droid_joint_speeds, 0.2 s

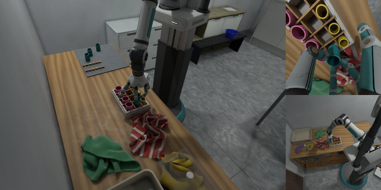R joints -25 59 90 0 31 -48, 573 245 126, 0 0 -100, 28 96 0, 32, tips 0 -23 146, 89 -29 145, 14 20 146, -14 20 146, -90 -30 145. Torso joints 867. Base. Camera 1054 738 769, -54 -50 -68, -71 70 5

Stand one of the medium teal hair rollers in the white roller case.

[0.01, 0.15, -0.09, 0.00, -0.06, -0.01, 0.89, 0.000, 0.000, 0.000, 0.000, 0.000, 0.000, 0.000, 0.000, 0.000, 0.000, 0.000, 0.000, 0.000, 0.000, 0.000, -0.001, 0.000, 0.000, 0.00]
